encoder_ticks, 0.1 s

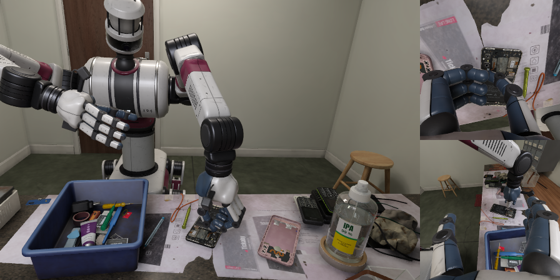R joints 156 28 58 95 15 -33 1, 669 77 237, 0 94 -34, 100 0 0, 126, tips 0 -75 145, 23 74 147, 0 74 147, -23 74 147. L joints 157 -6 -19 68 22 -59 46, 774 292 23, 0 0 -100, -44 -90 0, 0, tips 0 -1 144, 23 -11 108, 0 -11 108, -23 -11 108. Torso joints 30. Camera 1277 206 431, -93 12 -35, 10 99 6
3823,2368,2710,3131,2224,1674,2055,126,0,-75,145,23,74,147,0,74,147,-23,74,147,3829,1982,1832,2816,2303,1382,2574,0,0,-1,144,23,-11,108,0,-11,108,-23,-11,108,30

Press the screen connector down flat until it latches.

3823,2366,2710,3129,2224,1673,2055,126,0,-75,145,23,74,147,0,74,147,-23,74,147,3825,1983,1833,2815,2304,1385,2573,0,0,0,145,23,-11,108,0,-11,108,-23,-11,108,30
